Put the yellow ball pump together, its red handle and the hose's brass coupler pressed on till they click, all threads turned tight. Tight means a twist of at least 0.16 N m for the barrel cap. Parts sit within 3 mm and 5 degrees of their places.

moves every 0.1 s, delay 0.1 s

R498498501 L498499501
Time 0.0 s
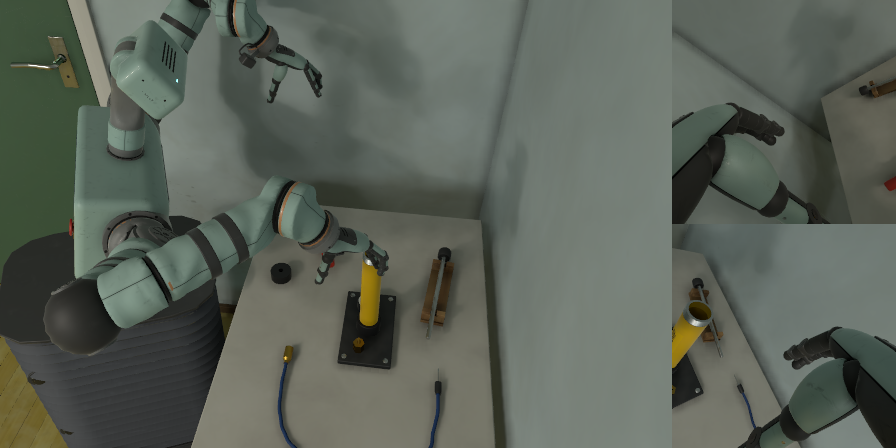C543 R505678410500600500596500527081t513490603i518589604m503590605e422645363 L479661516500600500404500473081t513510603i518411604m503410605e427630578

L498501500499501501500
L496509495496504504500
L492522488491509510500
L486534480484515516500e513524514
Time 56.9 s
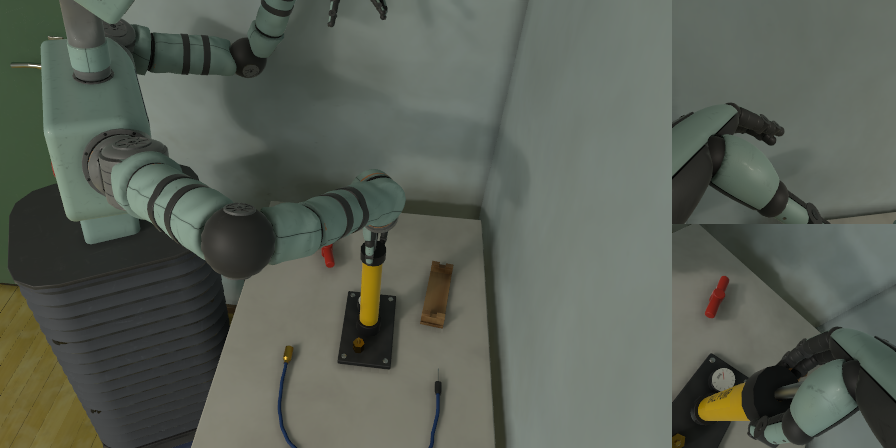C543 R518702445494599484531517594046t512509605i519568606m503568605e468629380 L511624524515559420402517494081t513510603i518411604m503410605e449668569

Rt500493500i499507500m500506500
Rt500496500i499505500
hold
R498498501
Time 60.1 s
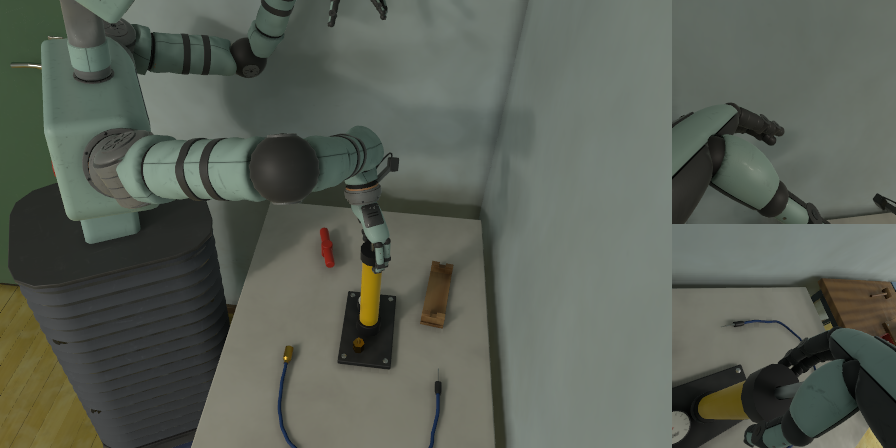C543 R518702444493598516542518411056t512505605i518574606m503573605e481618401 L511624525515559420402518494081t513510603i518411604m503410605e448668569

R499499501500485500500t500504500m500495500
R499499500500497500500t500499500i500501500m500499500
R498498500500511500500t500506499i500497499m500497499
R498498501500524500500t501515498i500492499m500496499
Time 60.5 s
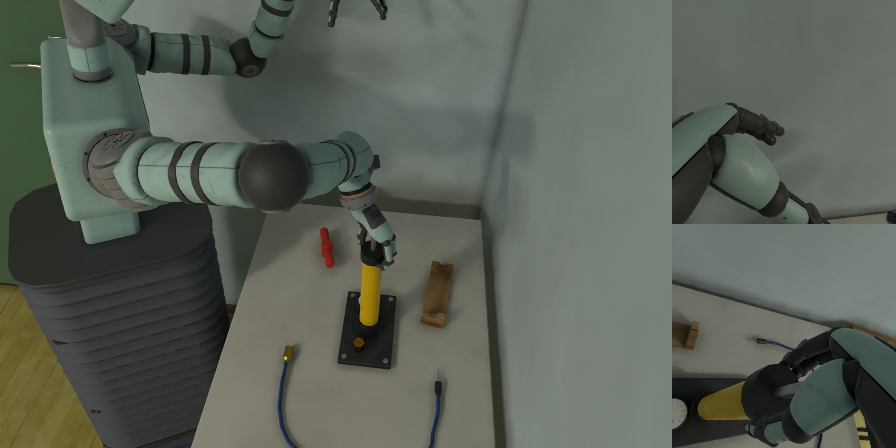C543 R518702444489598513564517425046t513510605i518568606m503567606e479618397 L511624524515559421402517494081t513510603i518411604m503410605e448668569

R498499500500539500500t502520497i500489499m500494499
R497499500500550500500t502518497e512504520
R497499500500554500500t503520496i499487498m501492498
R497499500500554500500
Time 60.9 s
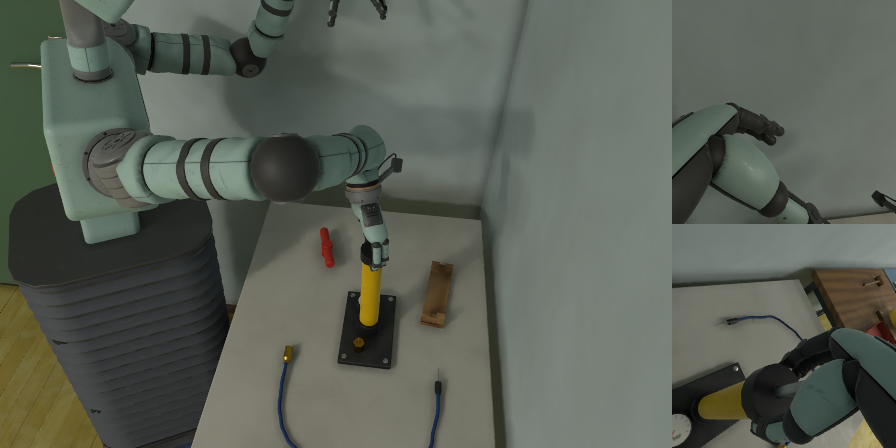C543 R517702444497598517515518403042t512512604i518567606m503566605e483619403 L510623525515559420402518494081t513510603i518411604m503410605e449668569

R497499500500554500500
R497499500500554500500
R497499501500554500500
R497499501500554500500
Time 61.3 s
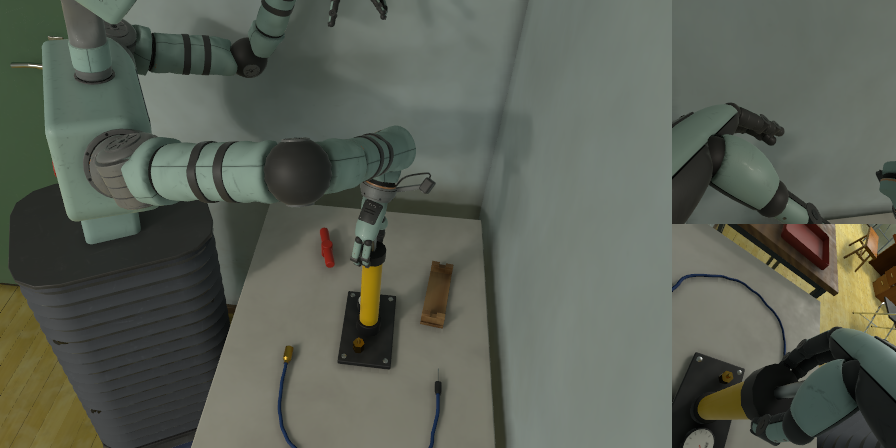C543 R517702444511598513438517423041t512512604i518567605m504565605e486624406 L511624525515559420402518494081t513510603i518411604m503410605e449668569

R498499501500554500500
R498499501501554500500
R498499501501554499500
R498499501500554499500e490507480
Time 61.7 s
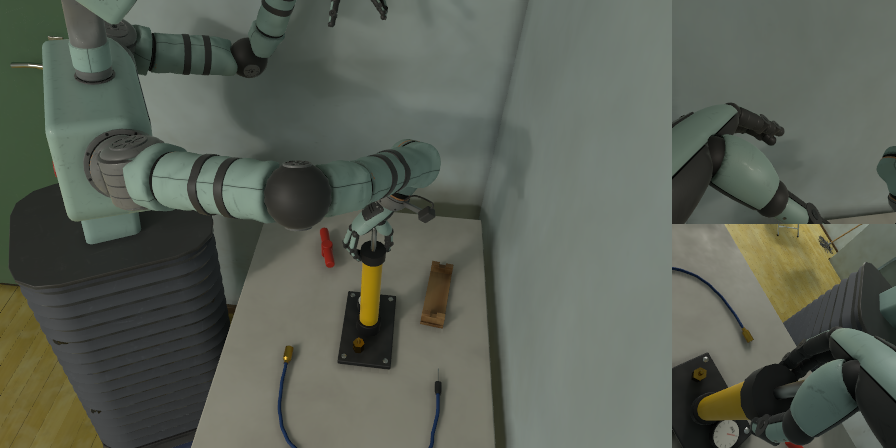C543 R517702445517599501402517494041t512512604i518566605m504565605e485630400 L511624525515559420402517494081t513510603i518411604m503410605e449668570

R498499501500554500500
R499499501501554500500t505521496m500494499
R499499501501554499500
R499499500500554499500
